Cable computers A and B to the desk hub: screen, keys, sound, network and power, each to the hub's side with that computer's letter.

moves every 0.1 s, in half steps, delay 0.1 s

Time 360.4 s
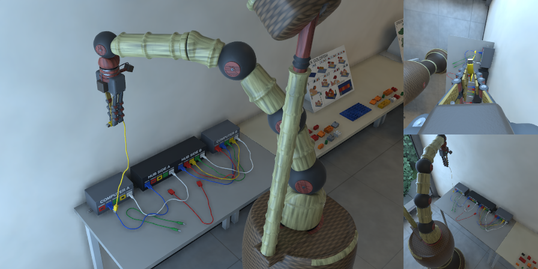C537 R430719557499600500422500563014e532641523

R615496537499502498500
R608498538501504497500
R608498538501504497500
R610496537
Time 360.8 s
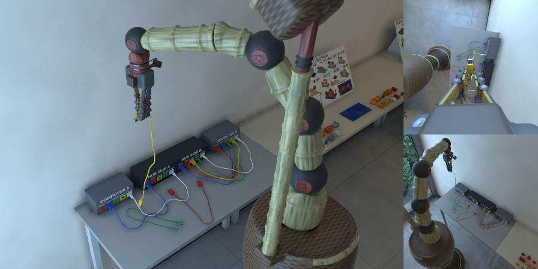C537 R453718565499600500423499564014e549633522

R613496538499502498500
R615496537
R613494538501504497500
R613496538
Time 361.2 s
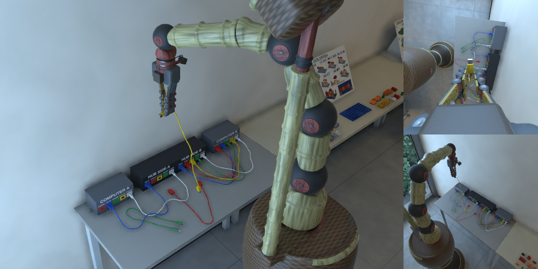C537 R475718573499600499424500565014e564628519

R611496539501504497500
R611496539
R611496539502504499500
R613496538
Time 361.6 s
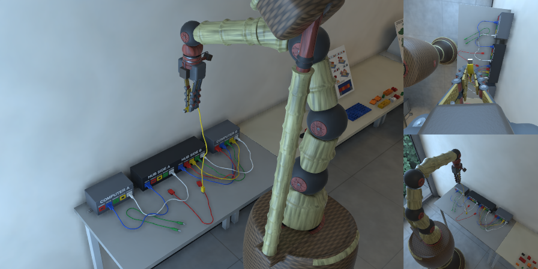C537 R497718581499600499426500567014e576626515

R613502538501502497500
R610508537501502497500
R591518532501504497500
R570522526
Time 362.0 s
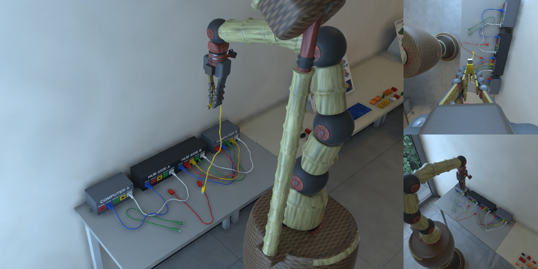C537 R518719588499600500427499569014e585625510

R557528521501502497500
R556532519501502497500
R558534518499504498500
R552538514500506500500
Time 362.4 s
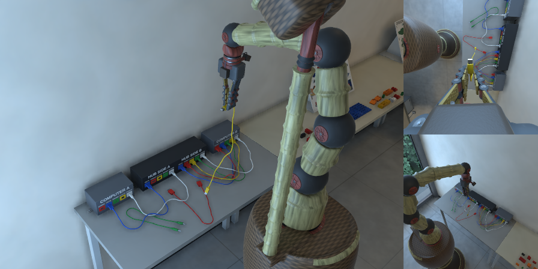C537 R531725593500600500429500570014e587625509

R514542492500516500500
R477542468502524499500
R468526468502520499500
hold
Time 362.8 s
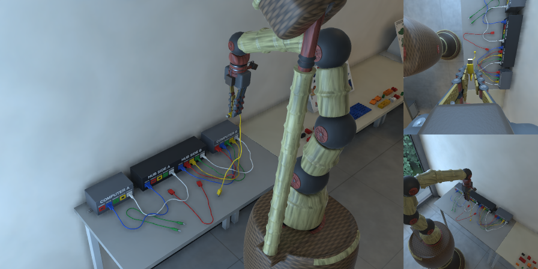C537 R535734592500600500436500577014e586626509

hold
hold
hold
hold
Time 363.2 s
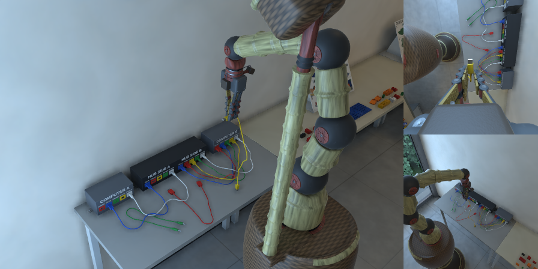C537 R532735590500600500439500579014e586626509

hold
R499498498
hold
hold
